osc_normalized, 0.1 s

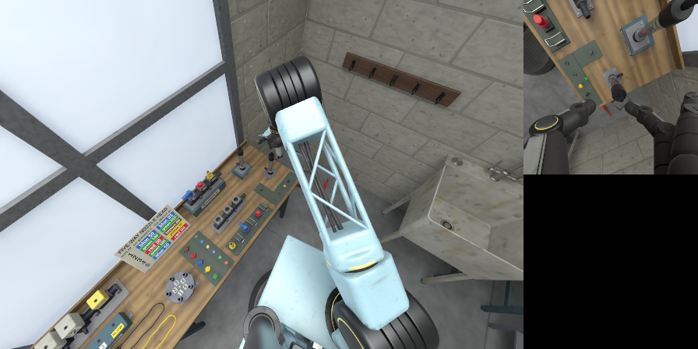R 645 484 278, 4 5 -100, 65 75 7, 49, tips 0 -38 176, 30 121 161, 0 35 178, -30 121 161. Base. Head 27 59. Camera 1 234 1172, 46 23 -86, 45 -89 0

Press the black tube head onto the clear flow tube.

[-0.031, -0.024, 0.033, 0.000, 0.000, 0.000, 0.35, 0.000, 0.000, 0.000, 0.000, 0.000, 0.000, 0.000, 0.000, 0.000, 0.000, 0.000, 0.000, 0.000, 0.000, 0.000, 0.000, 0.000]
